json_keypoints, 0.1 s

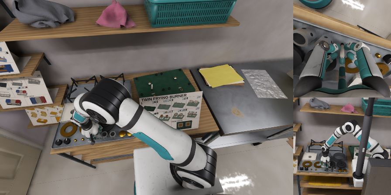R 356 481 59, 0 0 -100, 58 81 0, 27, tips 0 -22 146, 21 -6 147, 13 18 146, -12 17 146, -20 -6 147. Base. Camera 14 180 896, 59 -8 -81, -14 -99 0
{"arm": {"points": [355.6, 480.8, 179.3, 341.8, 461.5, 59.3, 369.3, 499.6, 59.3], "thumb": [0.0, -21.6, 146.2], "index": [20.6, -6.4, 146.5], "middle": [12.7, 17.8, 146.4], "ring": [-12.2, 17.1, 146.3], "little": [-20.1, -6.2, 146.9]}, "base": [0.0, 0.0, 0.000]}

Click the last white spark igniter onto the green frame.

{"arm": {"points": [355.4, 480.9, 175.2, 344.1, 465.2, 55.2, 366.8, 496.7, 55.2], "thumb": [0.0, -18.0, 146.2], "index": [16.2, -5.4, 146.5], "middle": [10.6, 14.1, 146.4], "ring": [-10.5, 13.4, 146.3], "little": [-14.5, -4.7, 146.4]}, "base": [0.0, 0.1, 0.000]}
